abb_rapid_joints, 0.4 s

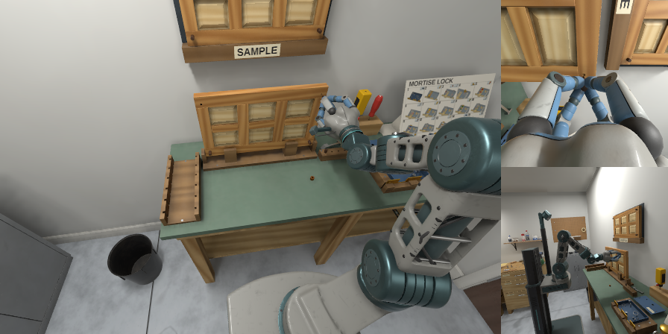R joints 75 -59 7 138 -27 -51 24, 620 -202 248, 100 0 0, 0 -71 71, 6, tips 0 -13 156, 12 0 157, 0 12 157, -13 0 157. Torso joints 556. Base. Head -9 49. Camera 17 151 656, 65 -10 -75, -15 -99 0
MoveAbsJ [75.2,-58.8,6.5,137.6,-26.5,-50.9,23.6], vmax, fine, tool0;
g_MoveTo 5.9;
Set_thumb [0.0,-12.6,156.4];
Set_index [11.8,0.0,157.4];
Set_middle [0.0,12.3,157.2];
Set_ring [-13.0,0.0,156.8];
Set_torso [556.0];
Set_base [0.0,0.0,0.0];
Set_head [-8.6,48.6];

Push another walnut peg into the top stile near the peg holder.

MoveAbsJ [75.1,-58.8,7.5,136.9,-26.9,-51.4,23.3], vmax, fine, tool0;
g_MoveTo 0.0;
Set_thumb [0.0,0.0,149.2];
Set_index [-9.8,0.0,143.6];
Set_middle [0.0,-8.6,144.3];
Set_ring [7.4,0.0,143.9];
Set_base [-0.1,0.0,0.0];
